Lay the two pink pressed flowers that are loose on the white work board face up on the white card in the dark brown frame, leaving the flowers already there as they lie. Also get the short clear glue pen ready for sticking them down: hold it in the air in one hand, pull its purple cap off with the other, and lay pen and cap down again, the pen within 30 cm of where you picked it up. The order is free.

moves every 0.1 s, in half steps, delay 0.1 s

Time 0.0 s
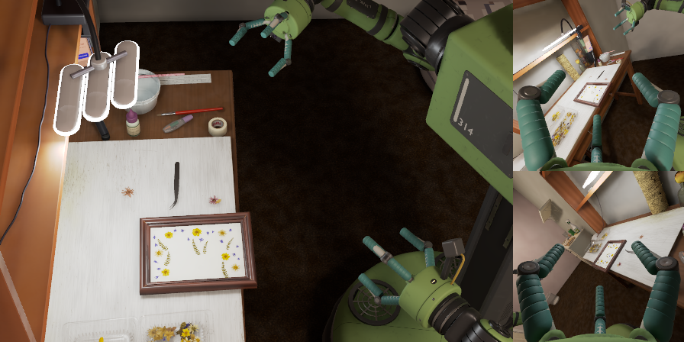C551 R501778550444507417419517556102e595803583 L550775434438507578578500562102e637813412

hold
R500506500 L500506500
R500520500e500518500 L500520500e500518500
R500538500e500538498 L500538500e500536502
R500556500e502554498 L500556500e502552502
R500566500e501560496 L500566500e503558504
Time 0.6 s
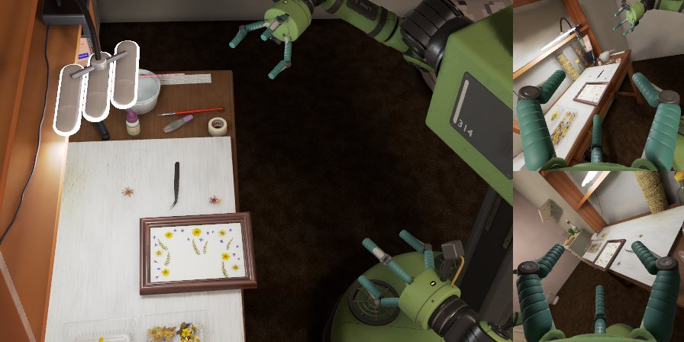C551 R501780550444507417419517556102e596804583 L551777434438507578578500562102e637815412

R500564500e502560498 L500564500e503558504
R500556500e500556500 L500556500e500556500
R500538500e497548507 L500538500e495548495
hold
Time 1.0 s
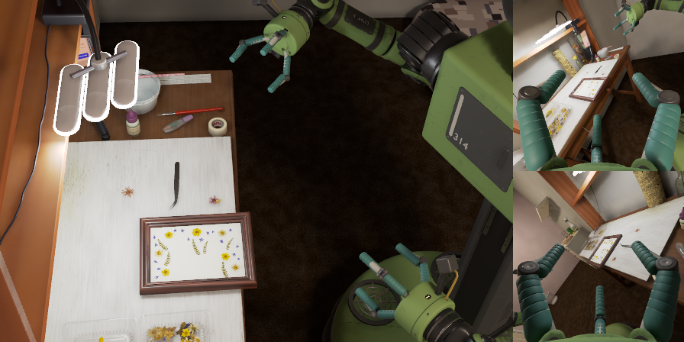C551 R501790550444507417419517556102e596814582 L551787434438507578578499562102e638824412

hold
hold
hold
R500502500
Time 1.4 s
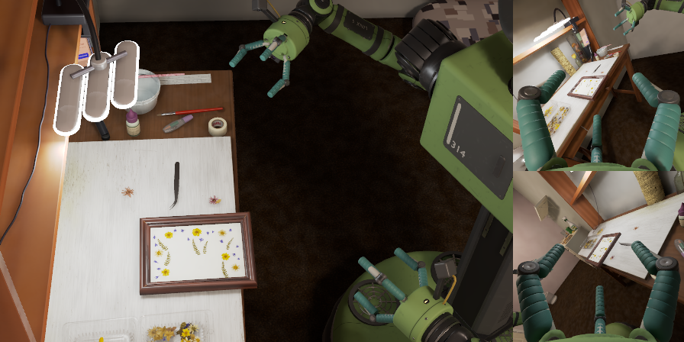C551 R501792550444507417419517556102e595817583 L551790434438507578578500562102e637828411

hold
R498502498502500500460
R491504493508498501460
R479508483516498499460
R463514471528494500460
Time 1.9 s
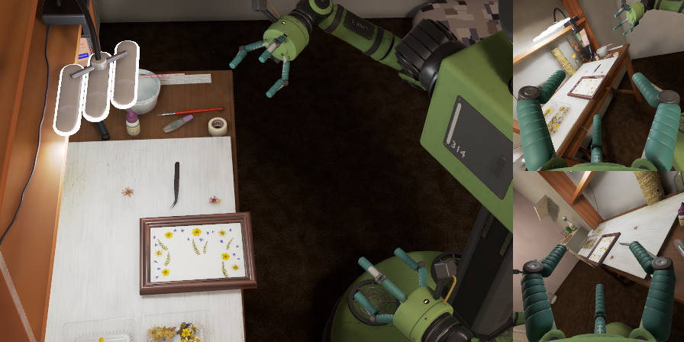C551 R501793550444508417419517556089e595817583 L551790434438507578578500562102e637828412

R449518461538494500476
R440522455545492501500
R438522451549492500500
R435522449551492500500
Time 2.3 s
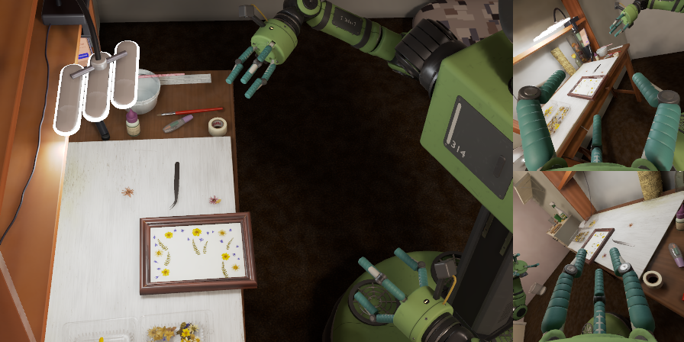C551 R494795544447522418417507556041e588813589 L550790434438507578578500562102e637828412

R435522447551492500500
R435524447551492500500
R437524447551492500500
R437522449551492502500
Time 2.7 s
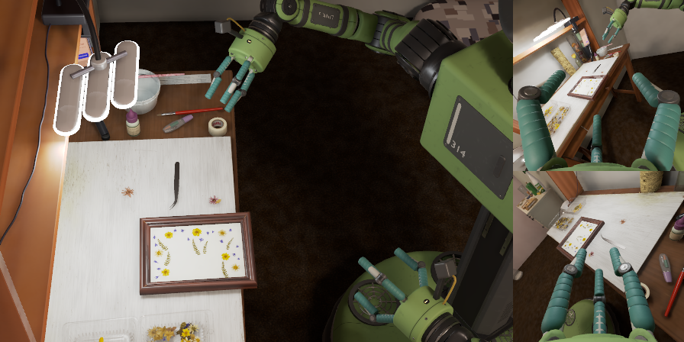C551 R484799536451544425414492551041e573803597 L551790434438507578578500562102e637828412

R437522449553490502500
R437520449553490502500
R437520449551492500500
R439520449551492500500
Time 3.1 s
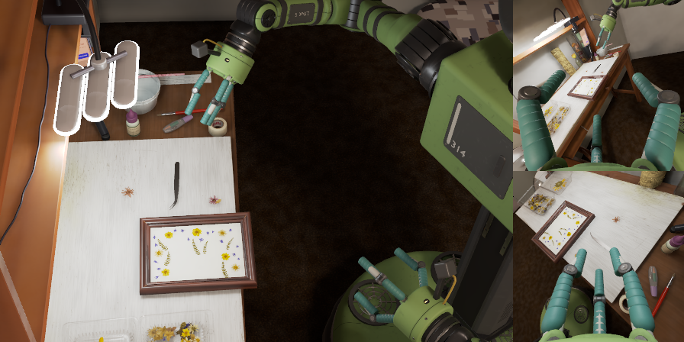C551 R474802528454563437412478542041e556789600 L551790434438507578578500562102e637828412

R439520449551492500500
R439518447551492502500
R439518447551492502500
R439518449551492502500e399344400
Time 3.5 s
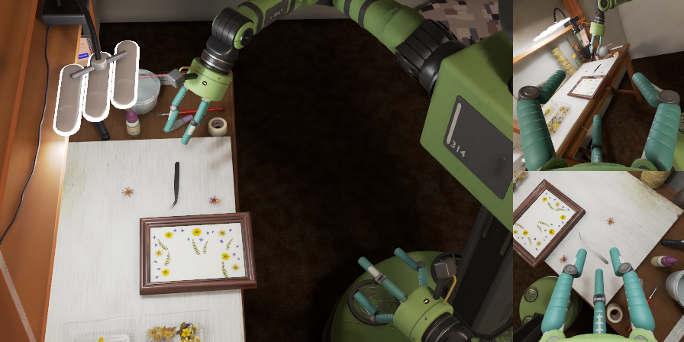C551 R465806520457578454410468530041e537768596 L550790434438507578578500562102e637828412

R439520449551492500500e406364377
R437524447550490496500e413394360
R433532446547490493500
R428554455542492483500
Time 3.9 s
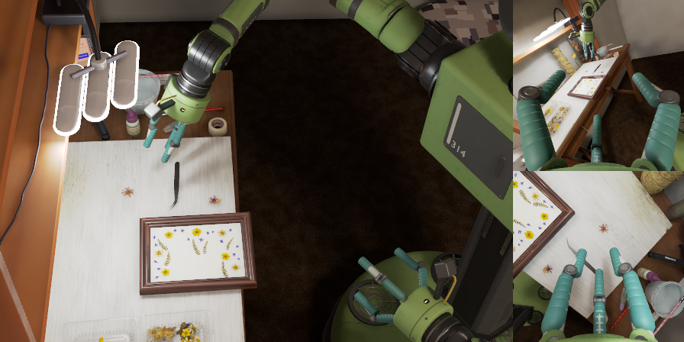C551 R455809512459588476409462516041e522745579 L551790434438507578578500562102e637828412

R424572465532494475500e431496333
R433574476522496472500e447524356
R449564486512496476500e463528382
R470538492504498485500e480518426
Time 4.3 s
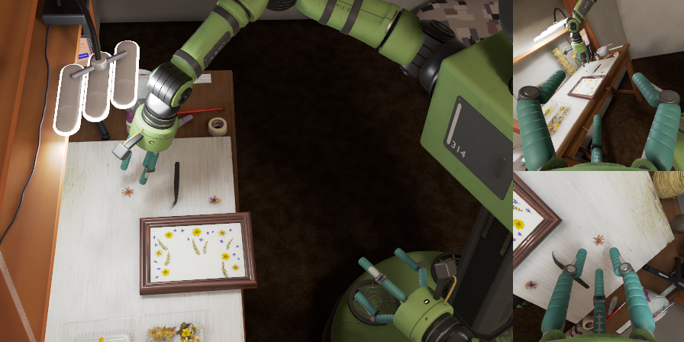C551 R444818506470595493405470506041e511741553 L550790434438507578578500562102e637828412

hold
hold
R498500502500500500500
hold
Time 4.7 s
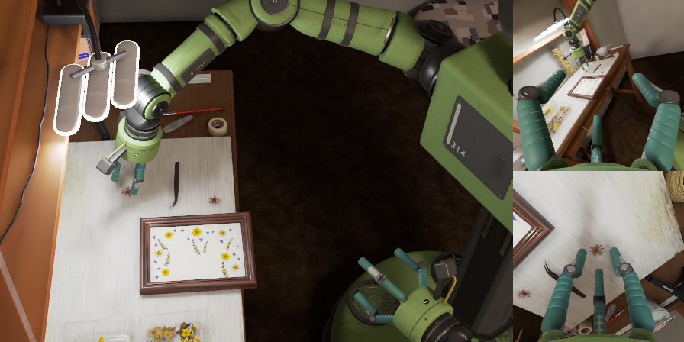C551 R440823505476597495403477504041e508743544 L551790434438507578578500562102e637828411

R498500500
hold
R509494505498500500500
R525486516494498501500
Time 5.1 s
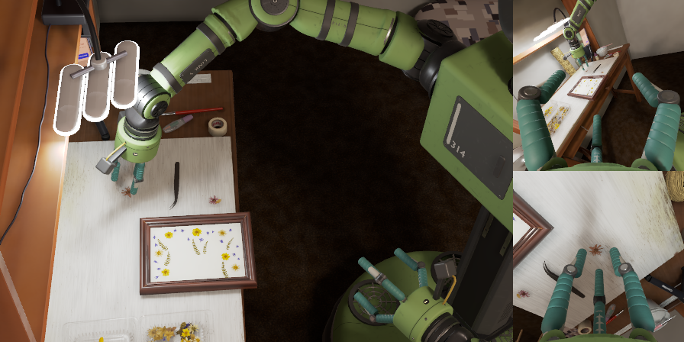C551 R440823505476597495403477504041e508743544 L550790434438507578578500562102e637828411

R550470533488494504500
R576454549483492505500
R598440559477490508500
R611434564475488508500e587502683
